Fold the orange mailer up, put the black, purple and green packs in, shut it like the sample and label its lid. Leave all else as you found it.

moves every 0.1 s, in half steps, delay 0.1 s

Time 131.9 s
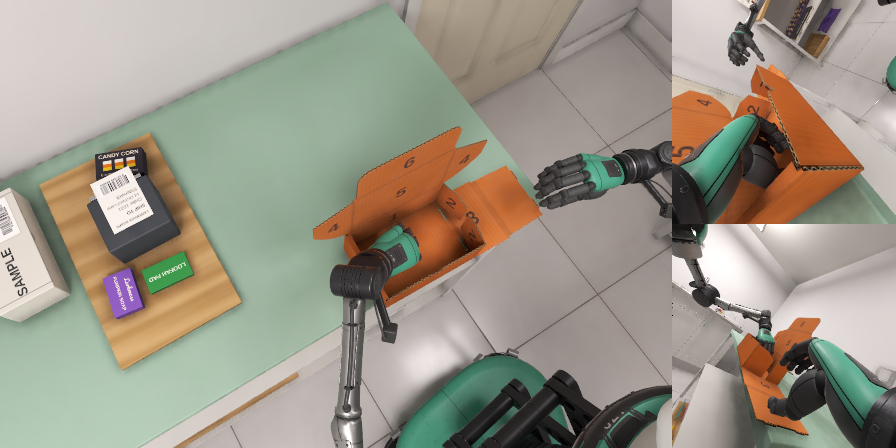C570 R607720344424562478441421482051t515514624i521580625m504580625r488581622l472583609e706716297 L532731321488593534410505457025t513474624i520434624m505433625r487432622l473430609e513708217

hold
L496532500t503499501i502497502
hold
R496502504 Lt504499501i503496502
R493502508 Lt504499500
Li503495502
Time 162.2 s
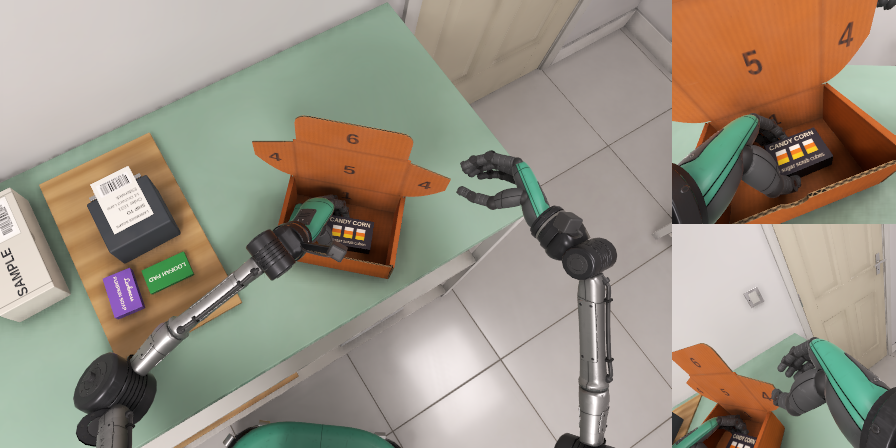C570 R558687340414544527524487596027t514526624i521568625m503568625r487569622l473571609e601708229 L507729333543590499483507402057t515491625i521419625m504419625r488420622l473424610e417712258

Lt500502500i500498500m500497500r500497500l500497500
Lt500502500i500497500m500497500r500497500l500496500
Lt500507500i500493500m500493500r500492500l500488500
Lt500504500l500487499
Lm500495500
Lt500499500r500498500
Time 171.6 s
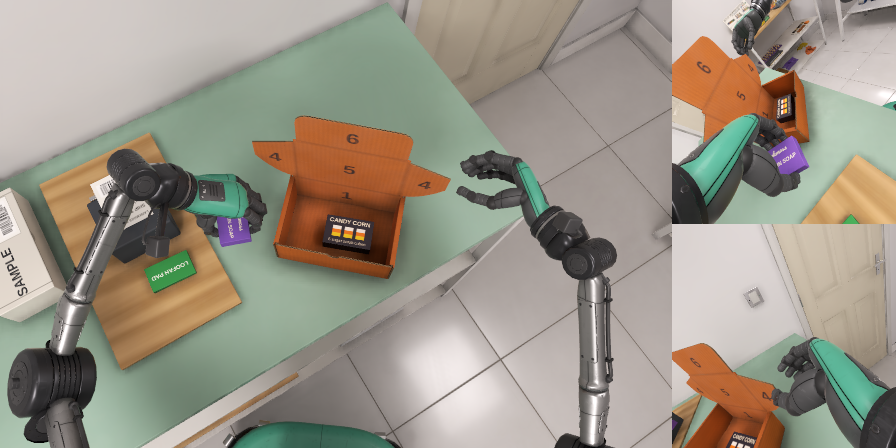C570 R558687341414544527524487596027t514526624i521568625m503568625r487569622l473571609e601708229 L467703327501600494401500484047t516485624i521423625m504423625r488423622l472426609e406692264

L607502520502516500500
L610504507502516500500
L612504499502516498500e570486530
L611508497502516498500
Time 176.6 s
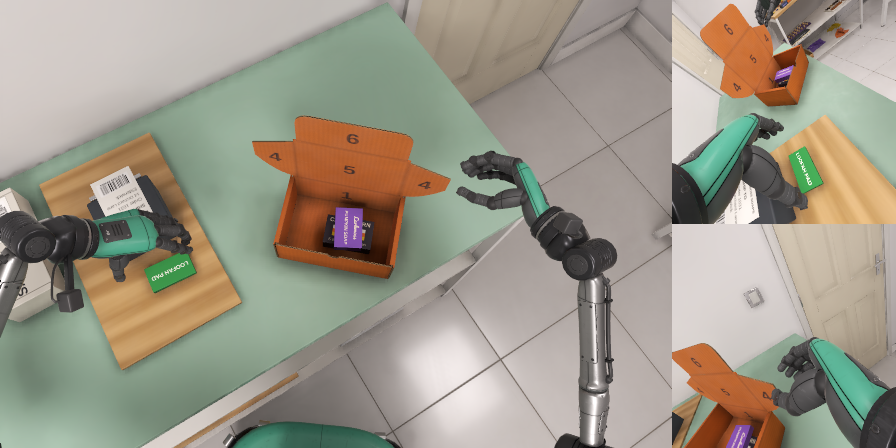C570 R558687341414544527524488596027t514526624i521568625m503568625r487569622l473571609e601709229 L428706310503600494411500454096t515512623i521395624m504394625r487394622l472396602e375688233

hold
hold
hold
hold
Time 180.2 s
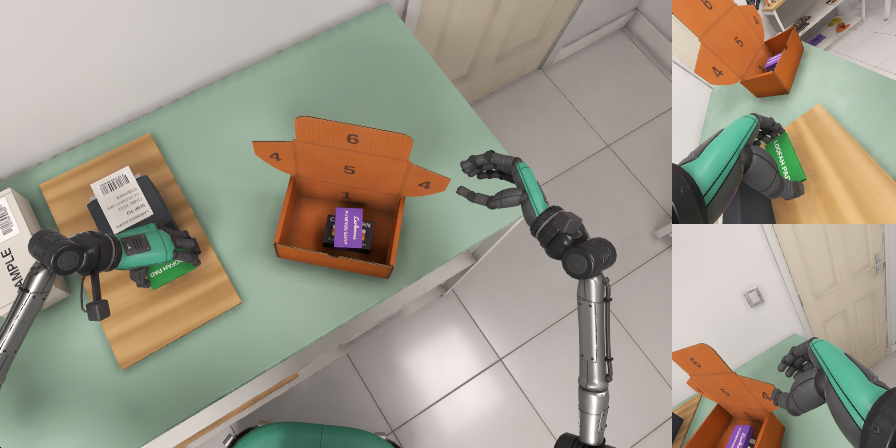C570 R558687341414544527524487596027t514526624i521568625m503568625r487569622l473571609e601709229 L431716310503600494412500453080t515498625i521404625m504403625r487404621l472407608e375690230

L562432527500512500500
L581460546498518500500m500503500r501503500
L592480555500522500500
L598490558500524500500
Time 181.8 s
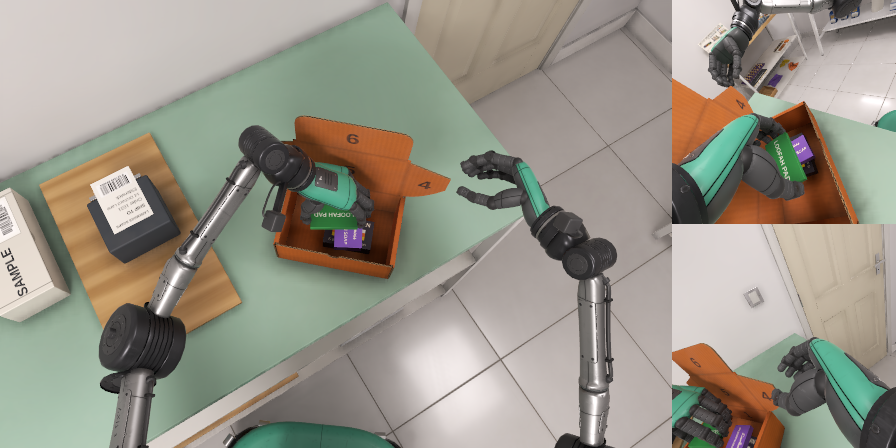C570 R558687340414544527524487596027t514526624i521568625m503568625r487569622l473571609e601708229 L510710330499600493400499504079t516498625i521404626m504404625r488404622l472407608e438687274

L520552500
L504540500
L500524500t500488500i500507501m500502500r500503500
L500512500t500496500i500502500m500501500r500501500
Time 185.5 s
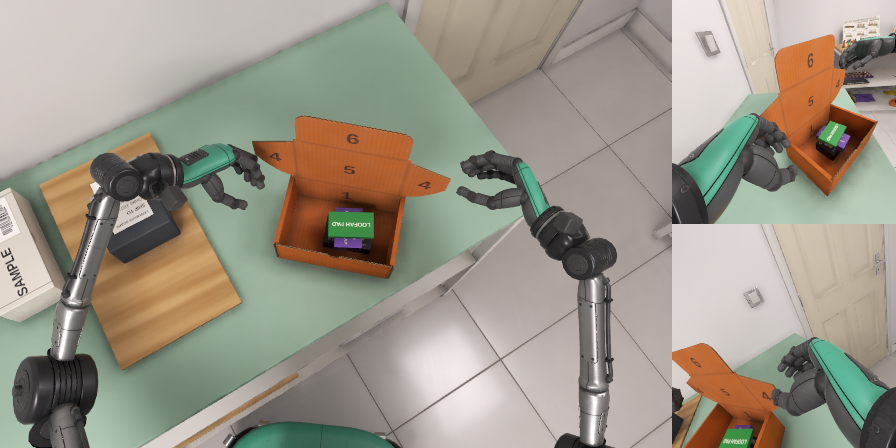C570 R558687340414544527524487596027t514526624i521568625m503568625r487569622l473571609e601708229 L466694338552584484450514415028t515475625i521432625m504432625r487431622l473429609e399697257

L474482520487466487500
L490478529489470489500
L501476538491470489500
L507474541491470489500
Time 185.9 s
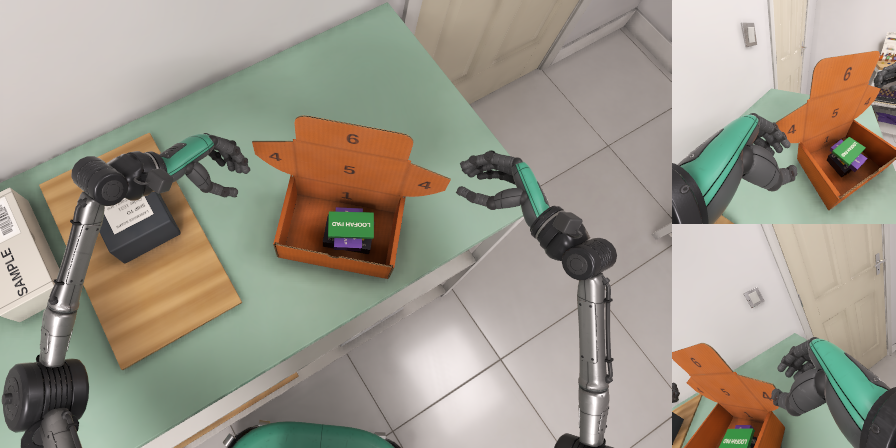C570 R558687340414544527524487596027t514526624i521568625m503568625r487569622l473571609e601708229 L463690344562578490472510405028t515475625i521432625m504432625r487431622l473429609e398696257

L509474541489468489500
L509472541489470489500
L507472541491470489500
L507474537491470491500
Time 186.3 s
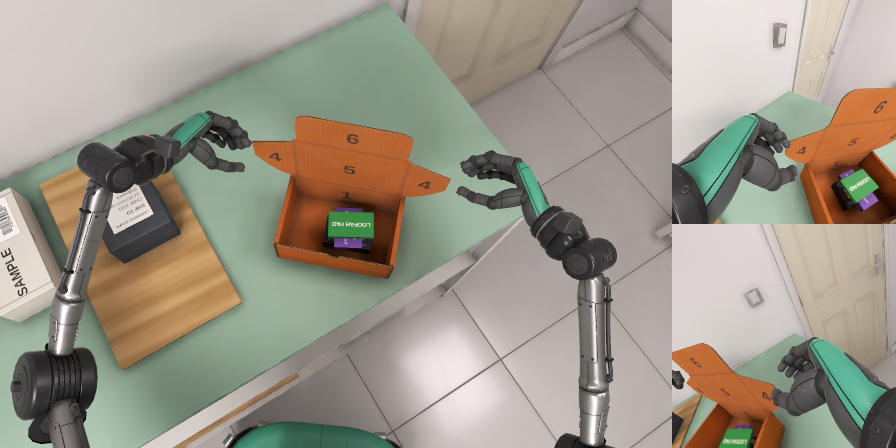C570 R558687340414544527524487596027t514526624i521568625m503568625r487569622l473571609e601708229 L465684353569572498493503400028t515475625i521432625m504432625r487431622l473429609e402694261

L504484524494480494500
hold
hold
hold
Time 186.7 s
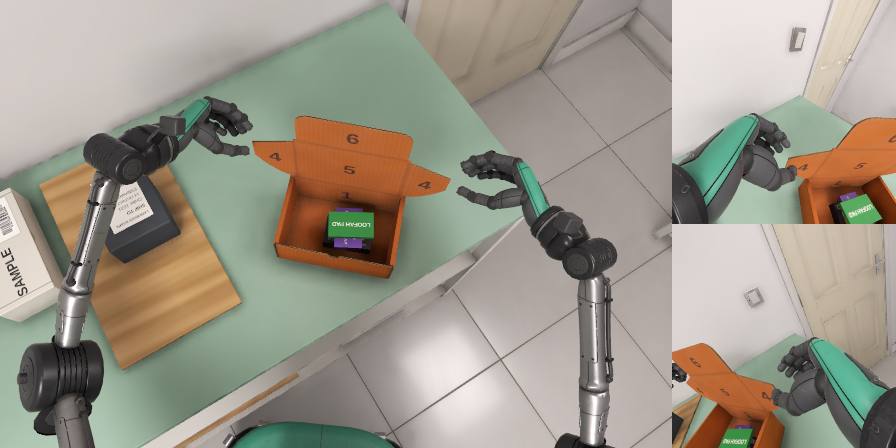C570 R558687341414544527524487596027t514526624i521568625m503568625r487569622l473571609e601708229 L466682356571570502502500400028t515475625i521432625m504432625r487431622l473429609e404692263

hold
R478514500500512500500t501501500i500497500m501497500r500497500l500497500 L520518504
R458526499500522500500t501503500i500495500m501495500r500495500l500495500 L540536507t500497500i500503500m500503500r500503500l500503500
R454526500i500495500r500495500l500495500 L544540507t500495500i500505500m500505500r500505500l500505500
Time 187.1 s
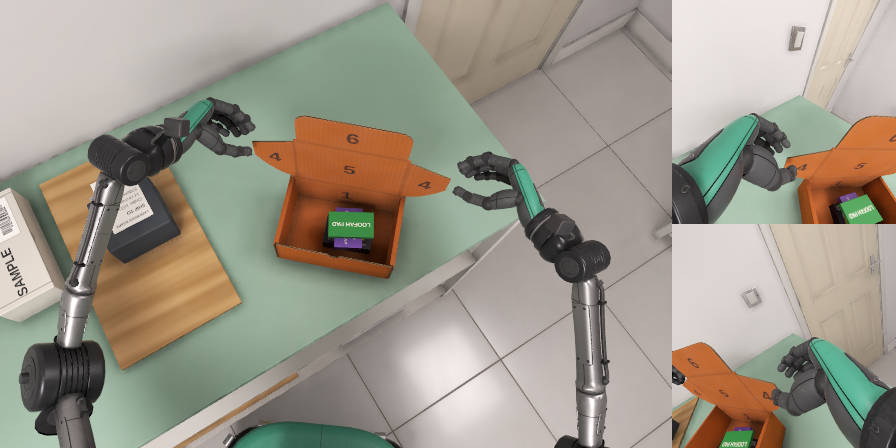C570 R553691341417544534532488594022t515528624i521565625m504564625r487565622l473567609e600710227 L471687357571570502502500400025t515473625i521433625m504433625r487433622l473431609e406694263

R465516505500506502500t500503501i500495500m500496500r500496500l500496500 L532530504t500495500i500505500m500505500r500505500l500505500
R479510506t500503501 L518518501t500499500i500501500m500501500r500505500l500504500
Rt500503500 L510510501t500494498i500503499m500502499r500503500
R498500500t500505498i500497499m500498499l500499500 Lt500498500i500502500m500502500
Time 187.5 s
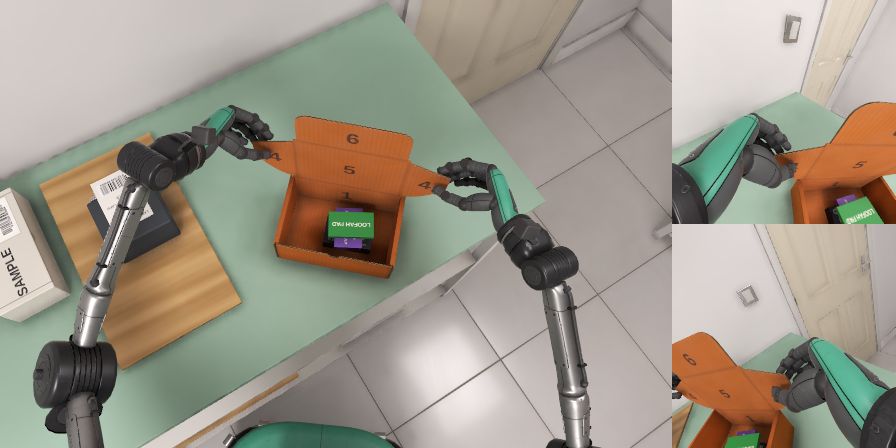C570 R549692342417544535533488594016t515531625i521561625m504562625r487562622l473564609e599712227 L474690358571570502502500400018t515470624i521437625m504436625r487438622l473435609e408696263

Rt500502500i499500500m500499500 L502500498t500494498i500503499m500502499
Rt500502500i500497500m500498500r500497500l500497500 Lt501490497i500505498m500503499r500504500l500504500
Rt500502501i500496501m500496501r500495500l500495500 Lt500498500i500503500m500504500r500505500l500506500
Rt500504500i500495500m500496500r500495500l500495500 Lt500501502r500505500
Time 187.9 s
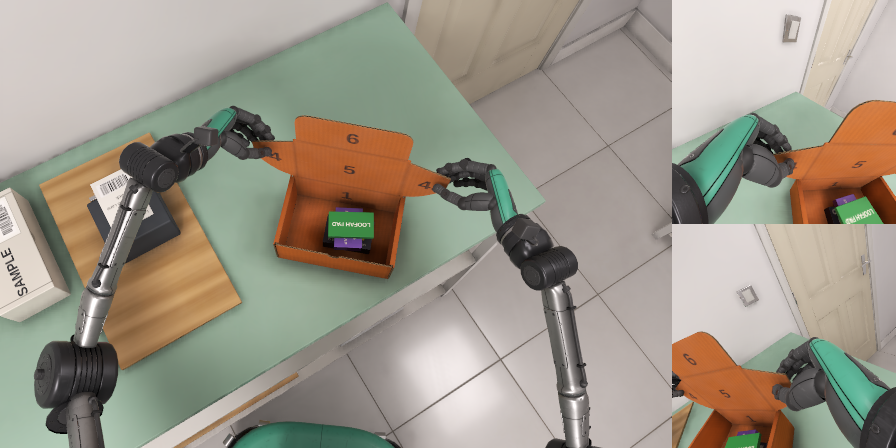C570 R549692342417544535533488594009t515534624i521558626m504558626r487559622l473561609e598712227 L475690358571570502502500400007t516463623i521441624m504440625r487442622l473440609e408696263

Rt500504500i500494500m500495500r500495500l500495500 Lt499508502m500503501r500501500l500506500
Rt500505500i500493500m500495500r500495500l500495500 Li500503501m500504501r500499500l500506500
Rm500495500r500494500l500495500 Li500504500m500505500
Rt500504500i500498499m500495500l500496500 Li500505500m500505500
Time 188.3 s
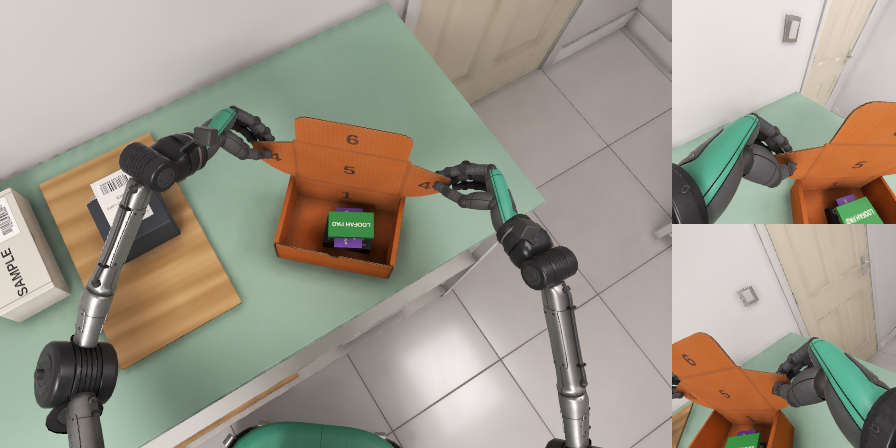C570 R549692342417544535533488594001t515538625i521553626m504553626r487554622l473555609e598712227 L475690358571570502502500400011t515469624i521443626m504444626r487442622l472446610e408696263

Rt500507498i499494498m500499499r501494500l500494500 Li500506500m500505500
Rt501515494i499491496m500498498 Lt501496499i500502499m500501499r500501500
Rt502522490i499487495m500497497r501496498 Lt501486497i500505497m500503498r500502499
Ri499488495r501495498 Lt502479494i499508496m500505497r500503499l500504500
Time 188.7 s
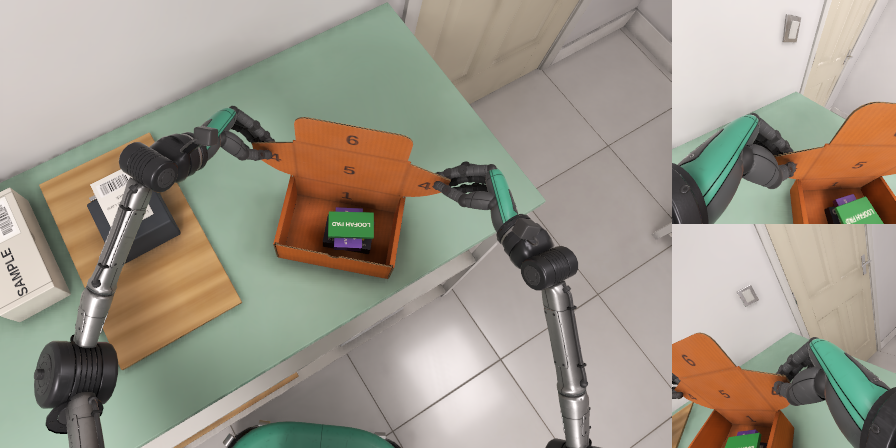C570 R549692342417544535533488594000t515539624i521552626m504552625r487551623l472550609e598712227 L475690358571570502502500400003t515466623i521449624m504448625r487442622l473447609e408696263

Rt502522491i499487495m500495498 Lt502479493i499509496l500503500
R500500498500502500500r501496498 Lt502483494m501507497l500503500
R499500490502510500500i499486494 L499500492500492500500i500510496m501508496r500502500l500502500
R495500482504518500500t502521491 L499500484500482500500m501509496
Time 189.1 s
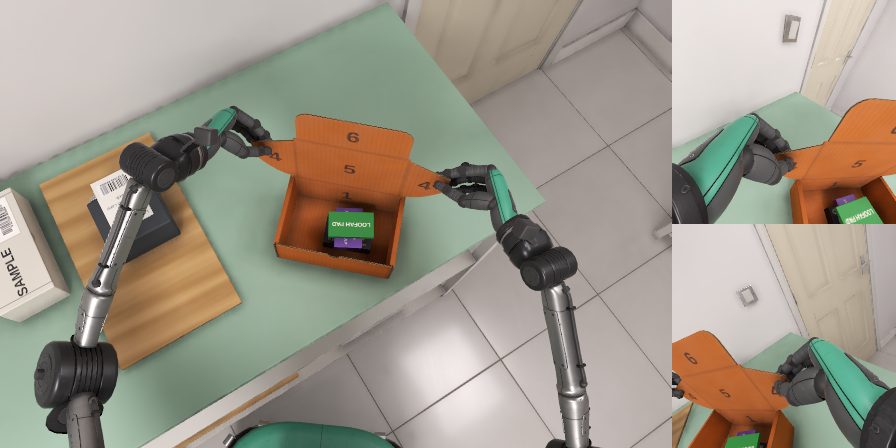C570 R549693341418543537536488593000t516539624i522552626m504552625r488550622l473549609e599713226 L475690357571570503504500400000t515462623i521450624m504448625r487444621l472450610e407696263

R490500475504524500500 L500500476500476500500t502483493
R486500473504528500500 L504500474500474500500r501502499
R482502473506532502500 L506500470498472502500e481504484
R476502470508534503500e460548479 L510500469498468500500
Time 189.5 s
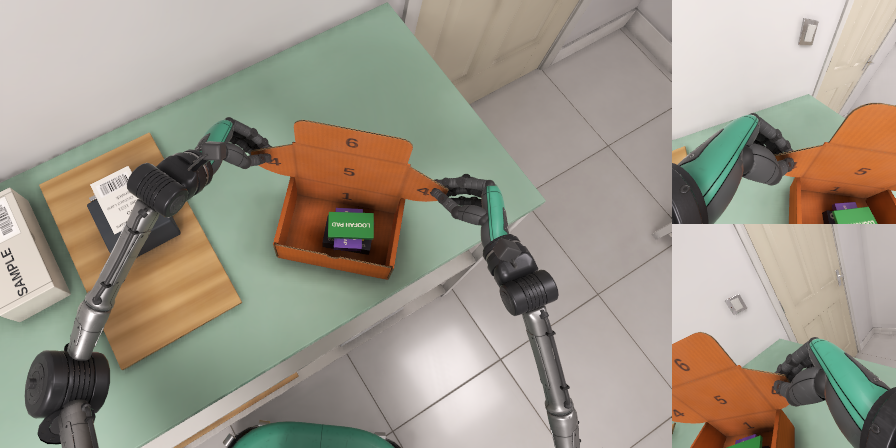C570 R547693337427542554553484583000t516539624i523552626m504552625r488550622l473549609e596719221 L474690353569571516523500403000t515462623i522450624m504448625r488445621l472451610e403699259

R470502470508536503500 L515500467500466500500
R466502471508538501500 L521502466500464500500
R464502475506538500500i496485494m501497499r500499499 L527500466500464500500
R462504479506538500500 L529502468500462500500
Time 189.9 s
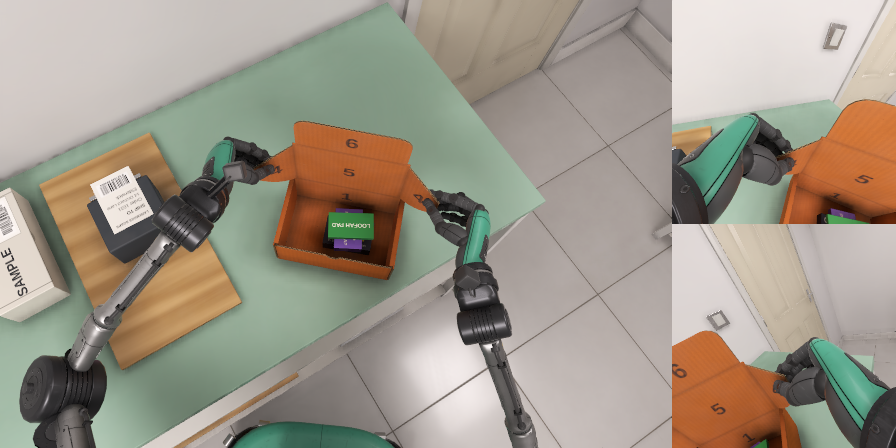C570 R542693331447538576576480563000t516540624i521554626m504551625r488548621l473549609e583730218 L477690346561571536550500413000t516462623i522449625m504450625r488446620l473451610e403701258

R459506483508538499500 L530502470500462500500m501505497
R457508485506538498500 L532502472500462500500
R457510489506540498500e425516514 L536504475500462500500
R456512493504538496500t501520492i501483493m500498499e452500526 L536506477500464500500
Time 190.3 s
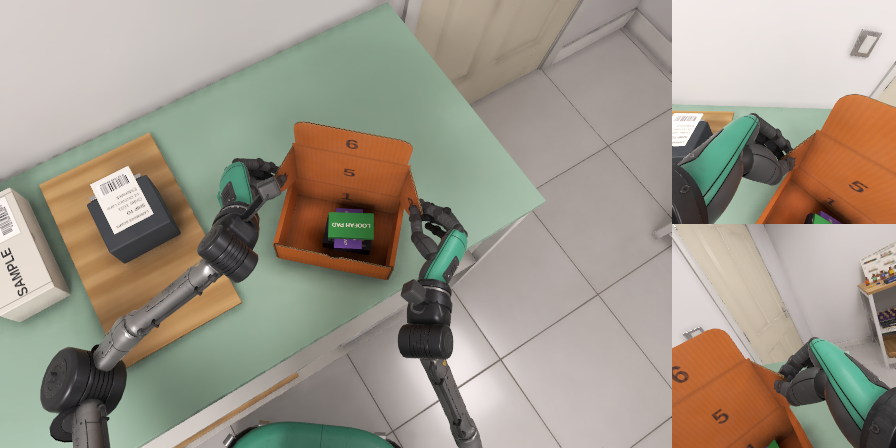C570 R537693328468534588588477541000t516540624i518554626m505551625r488548620l473549609e566736219 L481691342551570550570500428000t517463623i523448625m505451624r488446620l473451610e411703262

R458512495504534496500e471490534 L534506481498470500500m500503499
R462514497504528498500e479486536 L531508482498476500500
R466516497502520498500e486488529 L527510484498486502500
R472518494500512498500e494492520 L523514484500492502500
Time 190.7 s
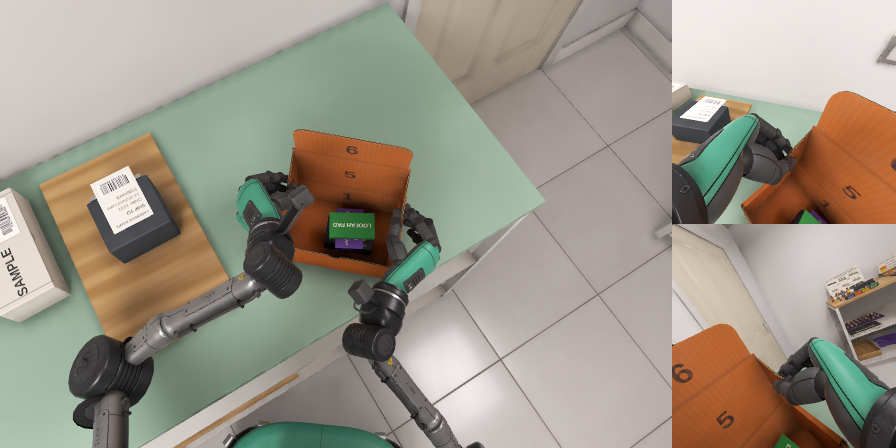C570 R531694327488530595595475520000t517539624i519555627m505551624r488548620l473549609e561734225 L485692339540570559582500443000t518463624i523447625m505452624r488446620l473451610e420703265

R479522490t498521491i501483493e509494509 L518520481t497482493m500501499
R483528487e514500495 L512528477
R487534483 L506534476
R489536483t495520491m500499500 L504540478
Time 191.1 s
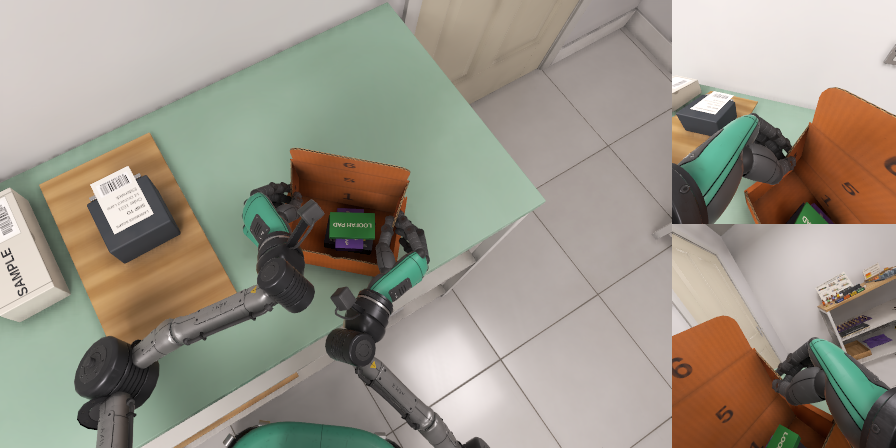C570 R529698323492529595595474516000t519539624i524556627m505550624r488548620l473549609e563734224 L485695334539569561584501446000t519462623i523445626m505452624r488446620l473451610e419705264

R491536487496496498500 L501540482t496484494i497516494m500501500e485512487
R493534491m500497499e500512476 L501538488
R492530495e498510476 L500534494
R494526498e501508482 L502530496m500502499
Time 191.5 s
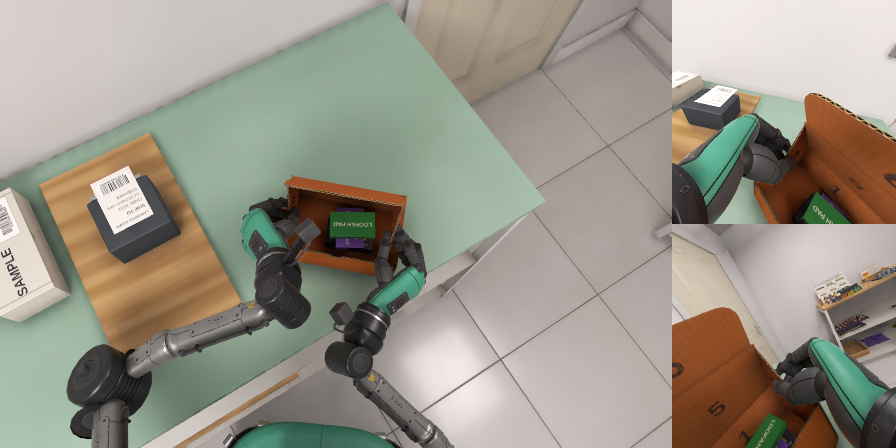C570 R529704320492529595595474516000t518538624i525556627m504549624r488548620l473549609e563736219 L484701331539569561584501445000t518463624i523446626m505452624r488446620l473451610e416708261

R494522500e507502489 L502526498
R496522500 L502526498
L502520500
R494512504
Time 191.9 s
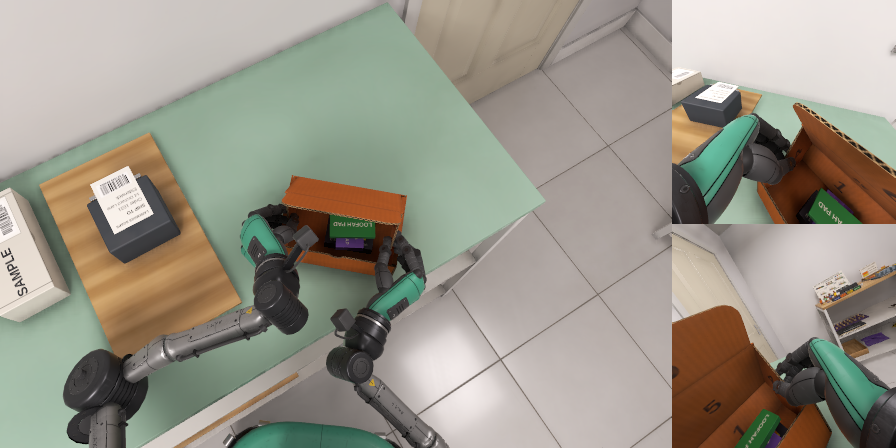C570 R529707319492529595595474516000t517538624i525556627m504549624r488548620l474550609e565737217 L484703330539569561584501445000t518463624i522446626m504453623r488446620l473451610e415709259

hold
Ri495481493m500499499l499498499 Lt496483493
Rt498525489i495478491m500498498r500499500l500498499 Lt497487495i498511495
R492510505t500534483i495473488m500495497r500498499 Lt499496499i499504499m500501500
R494512506t502534482i497473487m500494496 L504508504t501500500i500499500m500499500r500499500l500499500
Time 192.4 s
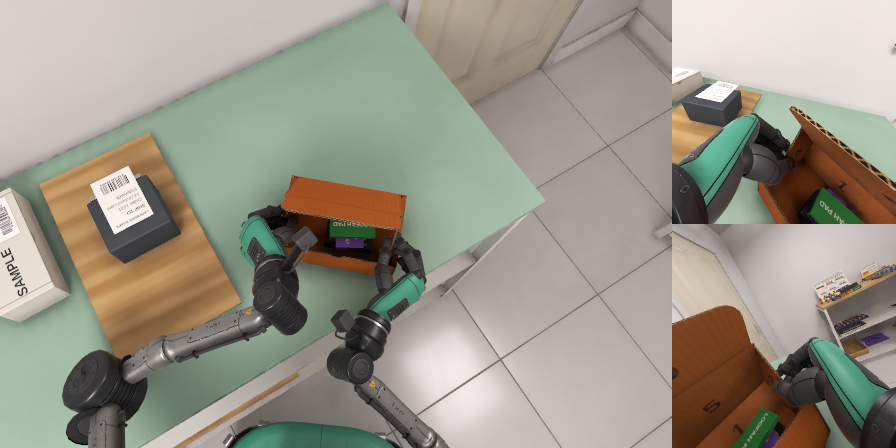C570 R529707319492529595595474516000t515539624i520555627m504550624r488548620l473549609e565737217 L484704330539569560583501445000t517463624i522447626m504453623r488446620l473451610e414709259

R494516506 L502500500496504502500t500501500i500498500m500498500r500498500l500498500
R492518505t502534482i498472487 L494490494498506504500t500502500i500498500m500497500r500497500l500497500
R492518505 L485470483499512510500t499503500i500499500m500497500r500497500l500497500
L476454476501518514500t499506500i500495499m500492500r500494500l500493500
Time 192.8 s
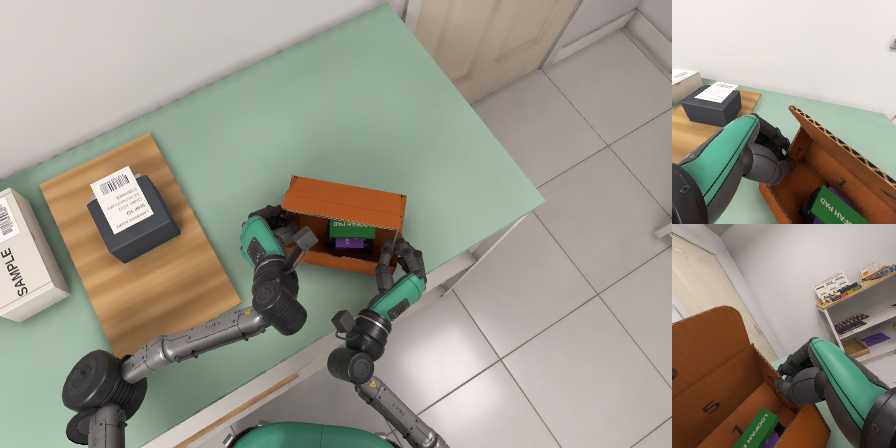C570 R529707319492528596595474516000t516540624i521556627m503549623r488548620l473549609e565737217 L483703328540571559582502443004t518465624i522443626m504450624r488444620l473449610e413708259

L471448486503524518500t498510500i500487499m500486501r500489501l499484500
L468448502504528522500t498515500i499482498m500484501r500484501l499482500
L465450513504530524500t498517500i499482499m500482501r499481501l500482500
L465452517504530524500t499516500i499486500m500481501l501484500e449458490
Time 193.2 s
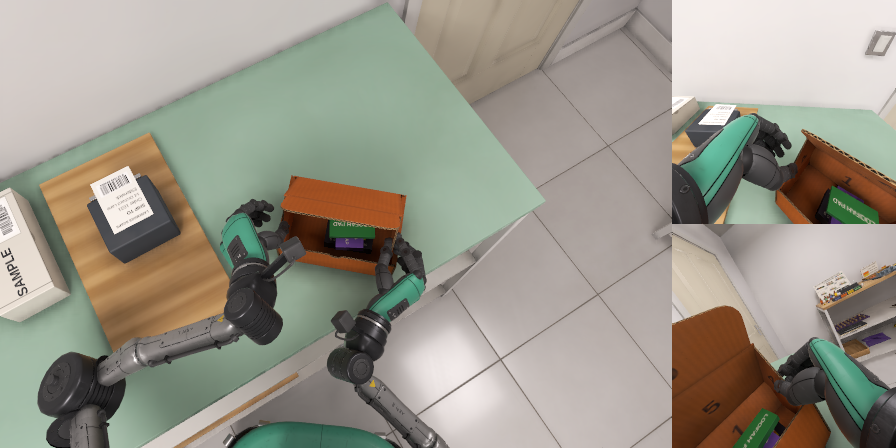C570 R529707319492529595595474516000t516540624i521555627m503549623r488548620l473549609e565737217 L476691326539575553567516428036t516480624i522426625m504433625r488427621l472430610e404702258

L464452519504532522500t499509500m500485501r500491500l500486500
L468452520504532522500t500503500i500497501r500496500l500491499
L478450522506530523500
L494448526506530525500r500499500
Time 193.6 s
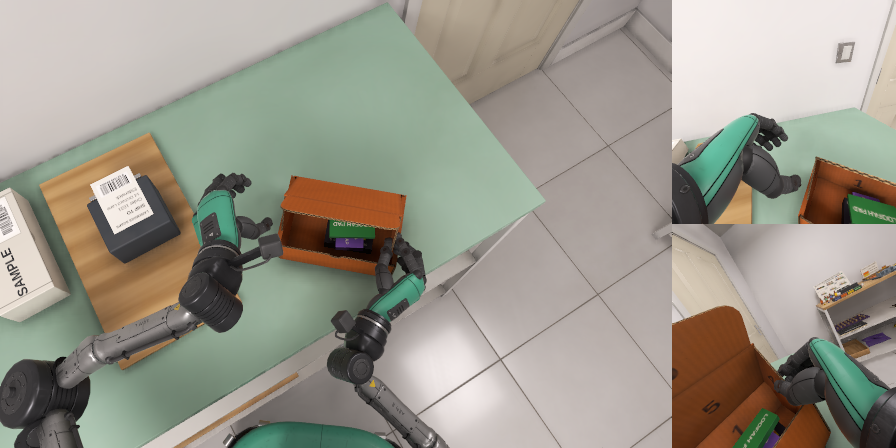C570 R529707319492529595595474516000t516540624i521555627m503549623r488548620l473549609e565737217 L471682329537579548548527417056t515489624i521418626m504418625r488418622l472417609e396694256

L516444531506530525500l500499500
Rt501533482i498471486l499499500 L531440535504530524500
L544440533504532524500
L550446530506530523500
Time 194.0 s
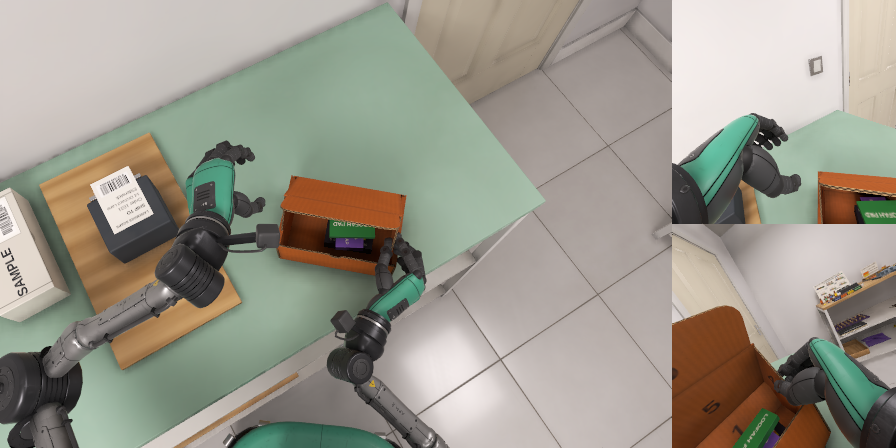C570 R529707319492529595595474516000t516540624i521555627m503549623r488548620l472549609e565737217 L474670334533584543523537410055t515488624i521418626m504418625r488418622l472415609e400687262

L567464515506526521500e543466535
L588484501505524518500
L605498490503522516500
L612508485503520514500
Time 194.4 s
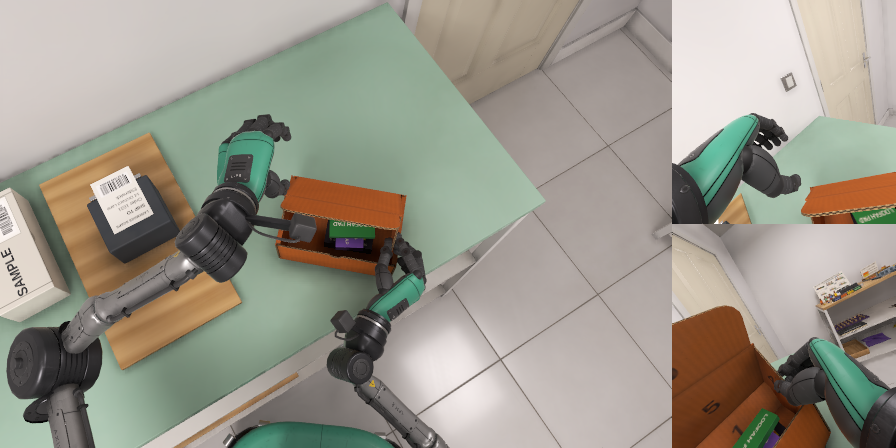C570 R529707319492529595595474516000t516540624i521555627m503549623r488548620l472548609e565737217 L490663336528587541500542409055t515488624i521418626m504418625r488418622l472415609e412681270

L606512480503518512500
L592514475503516512500e553490518
L562518471501510508500e533494511
L535524469498504502500
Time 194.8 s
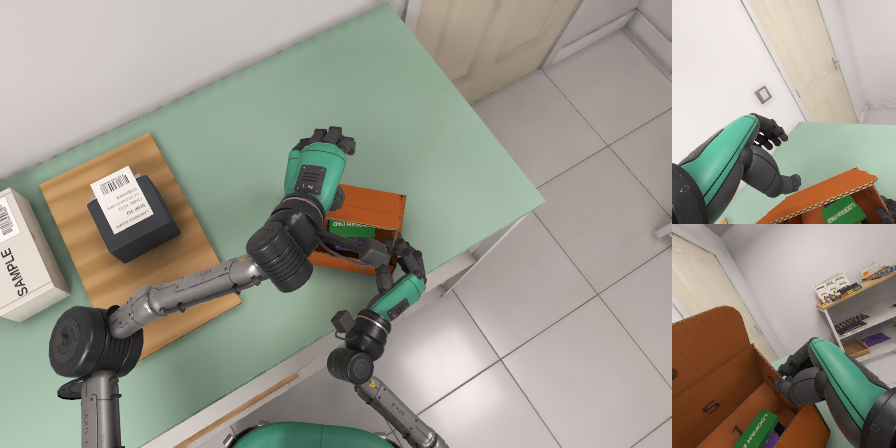C570 R529707319492529595595474516000t516540624i521555627m503549623r488548620l472548609e565737217 L511666330524589539484544411055t515488624i521418626m504418625r488418622l472415609e423679274

L512530469494500500500
Rt500533482i498471485m502495497r500499500l501499500 L504530474492500499500
L498532480490500501500
L497536486486500503500t500502500
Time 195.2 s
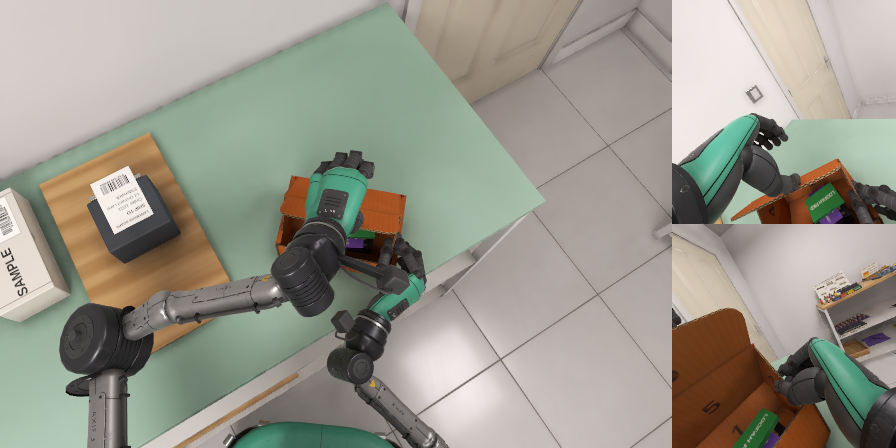C570 R529707319492529595595474516000t515539624i521555627m504550624r488548620l472548609e565737217 L514671324524590536484540410053t515486624i521418626m504418625r488418622l472415609e424682274

Rm500495498 L497540492486500503500
L498544496486500503500t500505501
L498548500486500503500
L500548506486500503500t500506501
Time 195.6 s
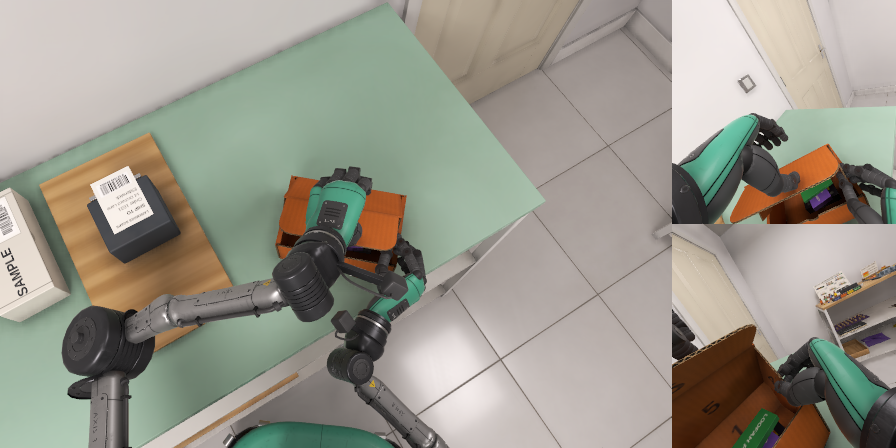C570 R529707319492529595595474516000t514539624i520555627m504550624r488548620l473548609e565737217 L513678321523594527483531406052t515485624i521418626m504418625r488418622l472415609e424684273

L499546512486500501500t500506500
L501544514488500501500t500507500i500499500m500499500r500499500l500499500
L501540516492500501500t500507499e498506498
L501534518494500502500t500507499
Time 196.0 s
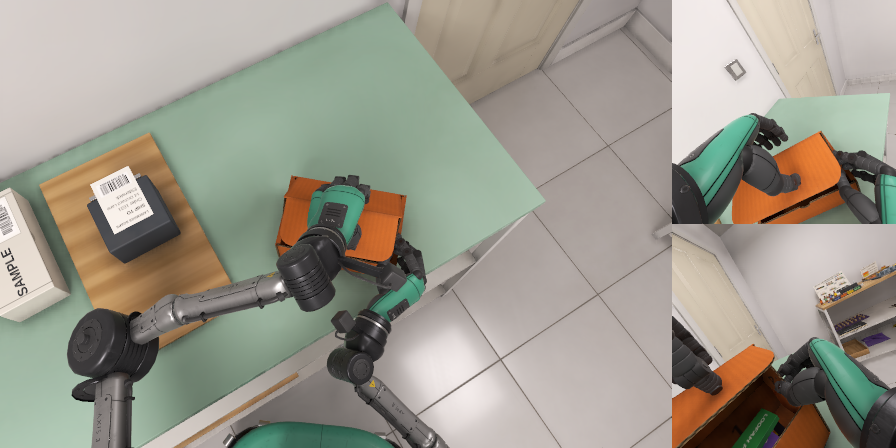C570 R529707319492529595595474516000t514539624i520555627m504550624r488548620l473548609e565737217 L513687322521596519483522404056t515489625i521418626m504418625r488418622l472415609e424687273

L500528520494500502500
L500524520492500501500t499502500
L500522520494500502500t499500500
L501520518496500500500t499498501
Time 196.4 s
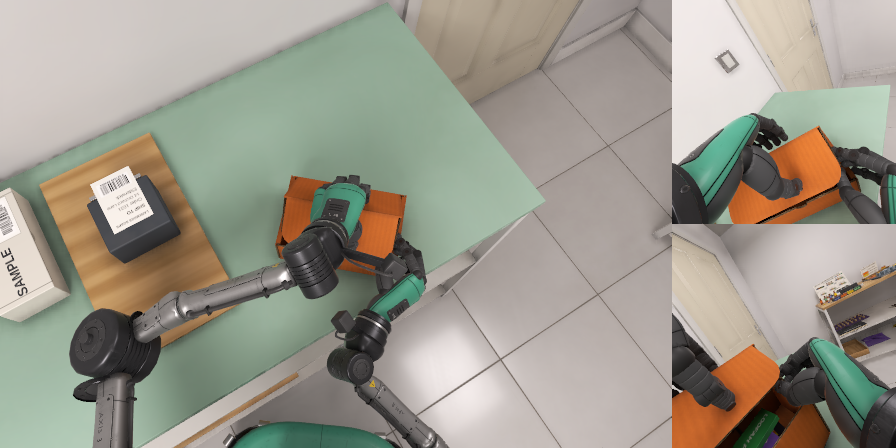C570 R529707319492529595595474516000t514539624i520555627m504550624r488548620l473548609e565737217 L514691324520597514482517403062t515494624i521417626m504417625r488417622l472414609e425687273

Rt502533482 L499514514498500500500
Lt499496501
Lt499495500
Lt499494500
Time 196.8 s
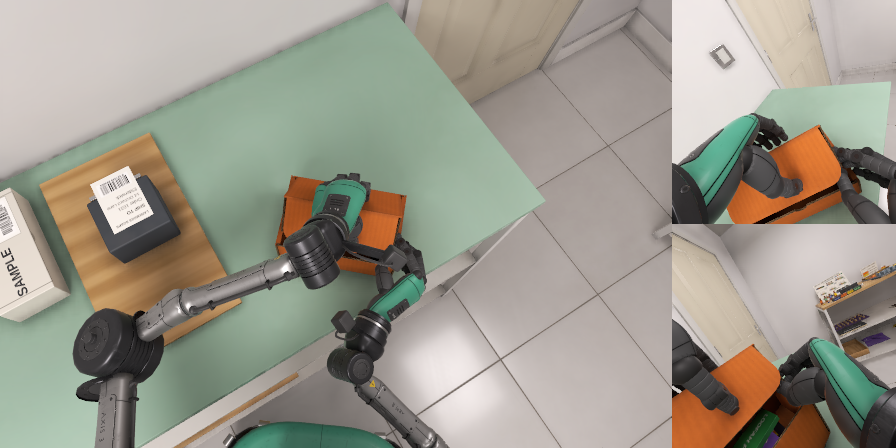C570 R529707319492529595595474516000t514539624i520555627m504550624r488548620l473548609e565737217 L514693326520597512482516403062t515494625i521417626m504417625r488417622l472414609e426688273

R492516505t502526488i499477490m500496498
R492510505t500509497i500492497m500499499r499500500l500500499 Lt499494500
R492504505t500499500i500501500m500501500r500501500l500501500 Lt499493500
R496498506t500499500i500501500r500502500 Lt499493499
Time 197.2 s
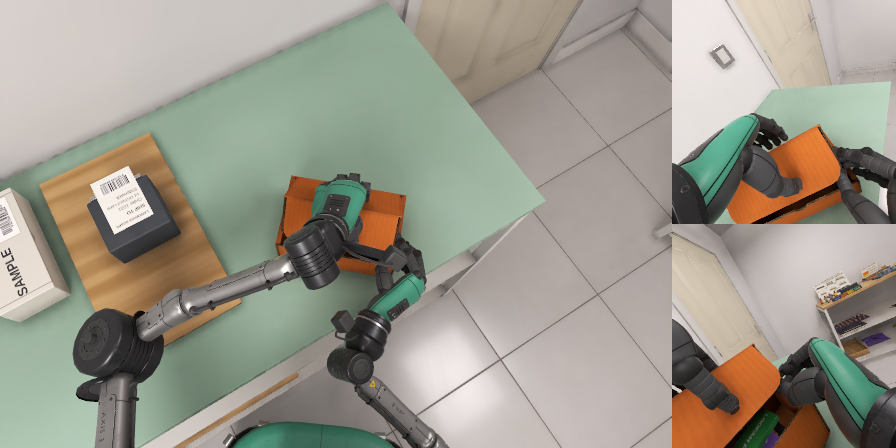C570 R529707319491529595595474517000t515539624i521556627m504550624r488548620l472549609e564737217 L514693326520597512482516403060t515492625i521417626m504417625r488417622l472414609e425688273

R502496504t499498500i500501500m500502501r500502500l500502500 Lt500496500m500501500r500501500l500502500
R503496490t499498499i500501499m500503500r500503500l500503500 Lt501494500i500503500m500503500r500506500l500506500
R502498472t500495500i500506499m500507500r500508500l500507500 Lm500504499r500501500
R504500452t500493500i500511499m500510500r500509500l499514501 Lt501493500i500504500r500501500l500505500
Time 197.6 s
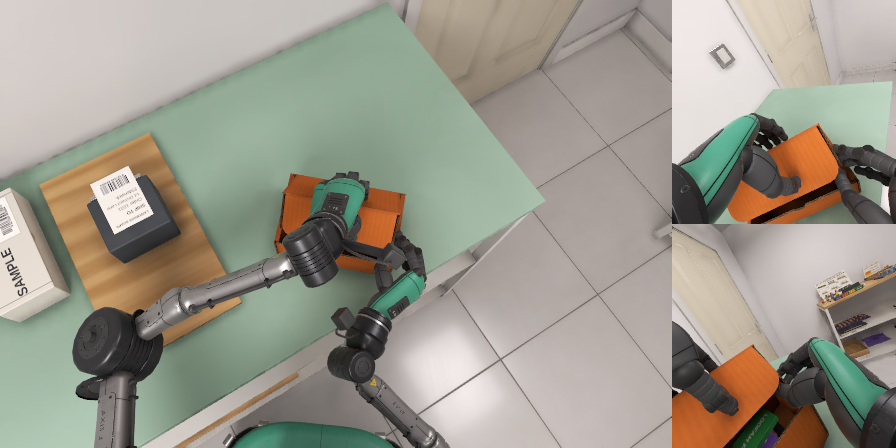C570 R529706318490531595595474518005t514536624i521559627m504553624r488551620l472551609e565737216 L514693327520597512482516403058t514490624i521418626m504417626r488418622l473418609e425688273

R512502443t500495501i500507499r500510501l500512500e527504462 L500504500t501492500m500504500
R538498449t500497500i500501499m500505501r499508501e547498460 L502506502506498498500
R565492465m500502501l501504499e561492459 L502508502512498497500i499503500m500504500l500501500
R581484488l500502500e563484467 L502512500518500497500t501492499i499504499r500501500l500501500
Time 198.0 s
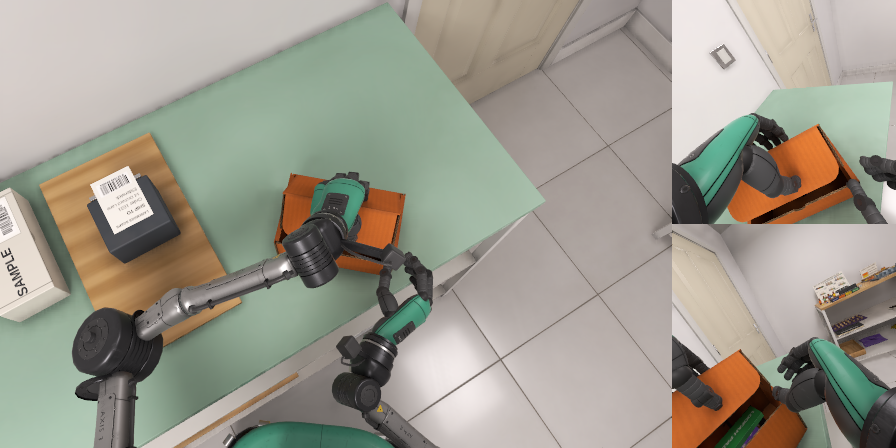C570 R534706307490531595595474518018t514530624i520565625m504562625r488562621l472564609e574737207 L514694327521597515483519403055t514490625i521420626m504419626r488418622l473422609e424689272

R586476507e560480481 L502514500522500498500m500504499l500502500
R587470521i501499500e555476492 L500514500526500496500t501492499
R588468529e550476498 L500518498526500496500i500504500m500504500r500501500l500502500
R588466533e548472500 L500518494526500496500
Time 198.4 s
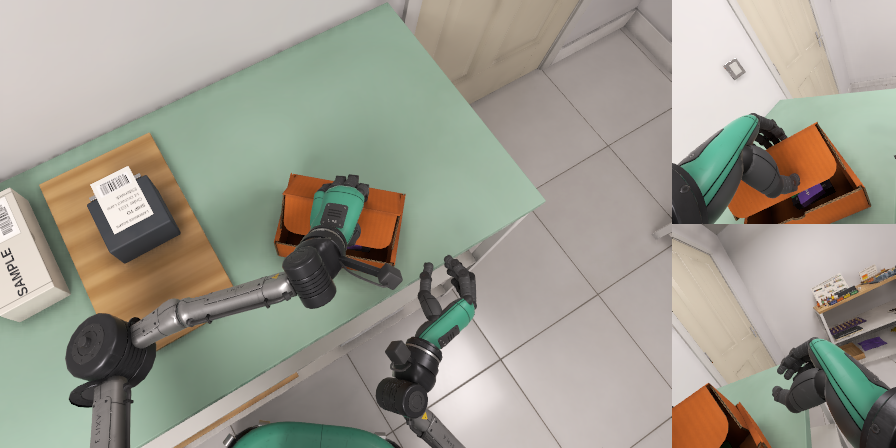C570 R552701309490531594595474519018t515530624i521564625m504563625r487564621l472566609e585732204 L514695327523592531484535408050t514486624i521422625m504421625r488419622l473423609e420692270

R582468530e542474499 L499524490524500496500t501494500i500504500m500504500l500502500
R553480520e526484500 L499526488524500496500
R519494508 L499528486522500496500
L499530486522502496500
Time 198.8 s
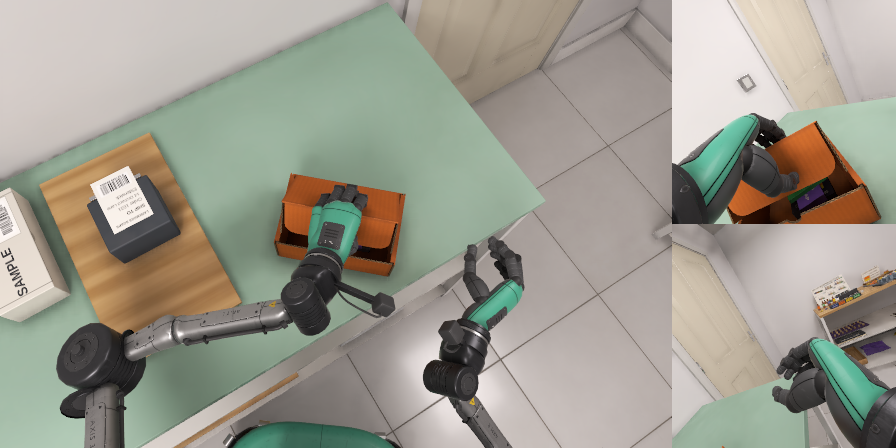C570 R565696313490531595595474519018t515530624i521563625m504563625r487564621l472566609e591729204 L514699325526585547485551415047t514484624i521423625m504422625r488419622l473425609e416697266

L499530488524502496500
R500500500 L499532488524500496500
L501530488518500497500t500496500r500501500l500501500
L501520492498500500500t500499500i500501500m500501500r500501500
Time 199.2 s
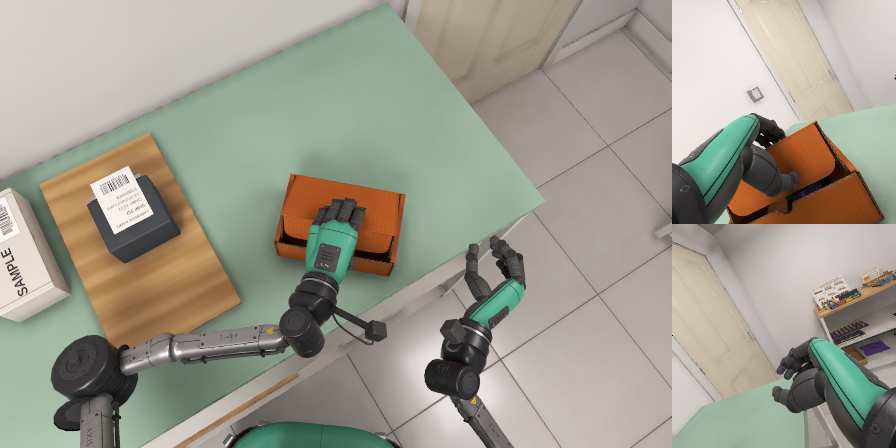C570 R565695313490531595595474518018t515530624i521563625m504563625r487564621l472566609e591729204 L513703323528575560487565425047t514484624i521423625m504422625r488419622l473425609e412703262

L500508496476500504500t500499500i501500500m500501500l500499500
L500500498461500505500t500499500i500501500m500501500r500501500l500499500e513474519
L500500496459500507500t500499500i500499500m500499500
L500504494461500507500t501500500m500499500r500499500l500498500
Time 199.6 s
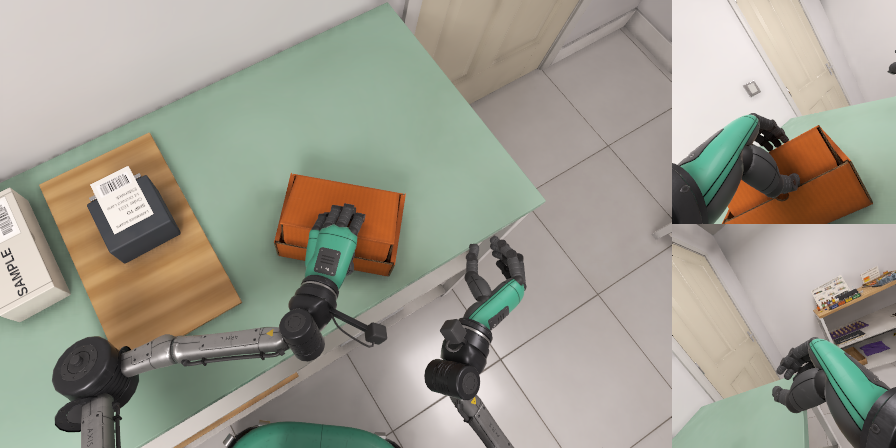C570 R565695313490531595595474518018t515530624i521563625m504563625r487564621l472566609e591729204 L513705321526584547485552416048t514486624i521423625m504421625r488421622l473425609e414700265

L499508492463500505500t500502500i500496500m500497500r500497500l500497500
L499510490467500505500i500497500l500497500
L499514490474500504500t500502500l500498500
L499518490482500503500t500502500i500499500m500501500r500499500l500498500
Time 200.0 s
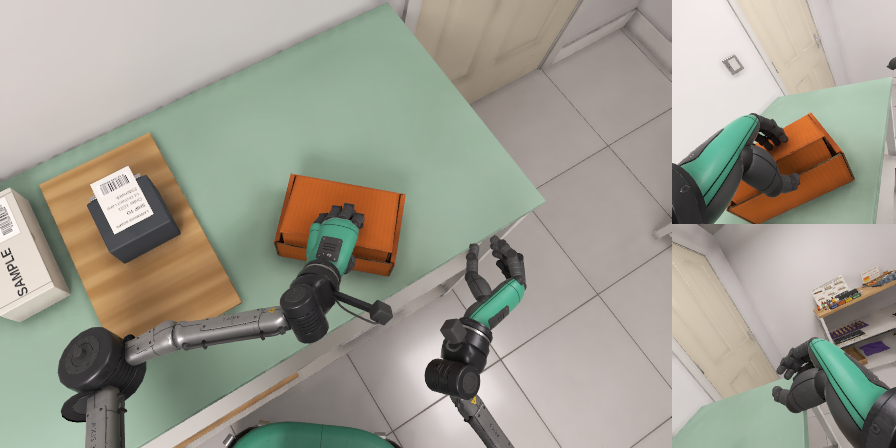C570 R565696313490531595595474518018t515530624i521563625m504563625r487564621l472566609e591729204 L512707318522595524483528405055t514487624i521420625m504416625r488418622l473422609e418698267

L499520492488500503500t500501500m500503500l500499500
L498518494492500501500m500504500
L498516496494500502500m500505500
L500514498494500500500m500505500
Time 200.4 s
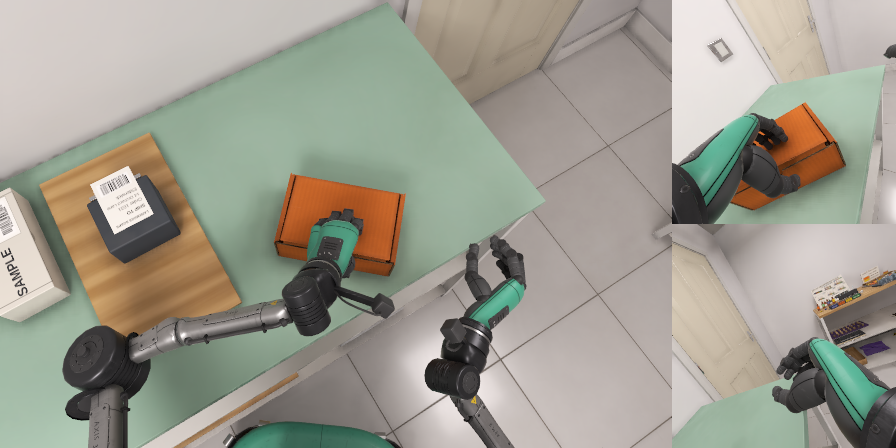C570 R565696313490531595595474518018t515530624i521563625m504563625r487564621l472566609e591729204 L512711317521596518483521404056t514488624i521419625m504416625r488418622l473421609e418699267

L500512500m500505500
L500510500496500500500m500505499
L500510500
hold
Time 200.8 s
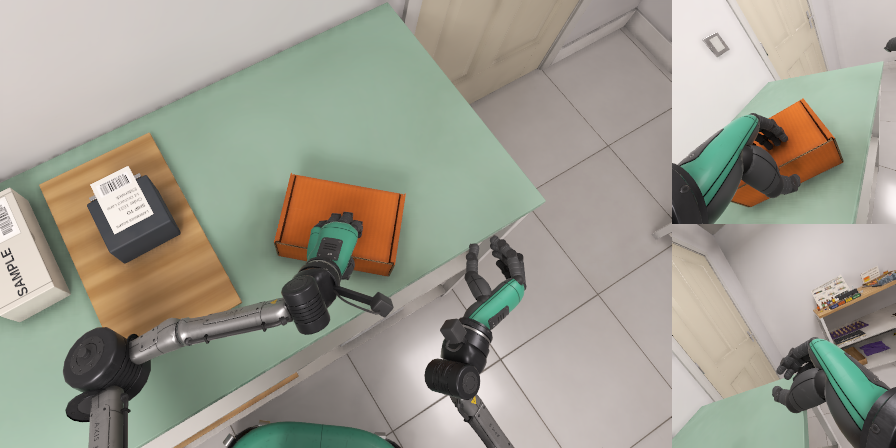C570 R565695313490531595595474518018t515530624i521563625m504563625r487564621l472566609e591729204 L512712317521597516482519403055t514488624i521419625m505417625r488418622l473421609e418699266

Lm500505500
hold
hold
R495496510490490493500t500504500i500496500m500495500r500496500l500494500 L498484500
R493492517481480484500 L490462501496502502500t500503500i500497500m499502501r500497500l500497500e497476510
